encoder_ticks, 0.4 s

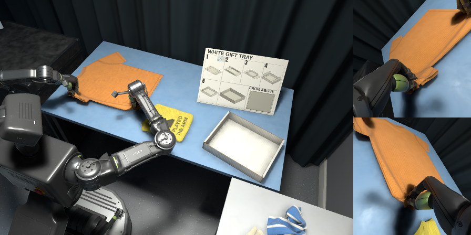R joints 83 41 -71 96 77 -73 17, 539 -131 834, -6 -4 -100, 79 60 -7, 0, tips 14 41 125, 21 52 126, 7 51 126, -12 47 122, -27 49 109. L joints 109 56 -97 118 -105 72 -124, 471 190 866, -4 1 -100, -98 18 5, 0, tips 14 -41 125, 22 -52 126, 2 -51 126, -12 -47 121, -28 -49 109. Torso joints 230. Base. Camera -270 -669 1892, 59 21 -78, 36 -93 1
2995,2519,1236,3143,2926,1220,2236,0,14,41,125,21,52,126,7,51,126,-12,47,122,-27,49,109,3287,2682,944,3396,856,2869,638,0,14,-41,125,22,-52,126,2,-51,126,-12,-47,121,-28,-49,109,230,0,0,2048

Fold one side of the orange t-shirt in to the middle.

3018,2491,1229,3111,2913,1182,2284,0,20,80,104,19,29,116,5,39,119,-12,46,121,-27,49,109,3314,2637,947,3304,912,2890,597,0,20,-80,104,18,-29,115,5,-38,119,-12,-47,121,-28,-49,109,232,0,0,2048
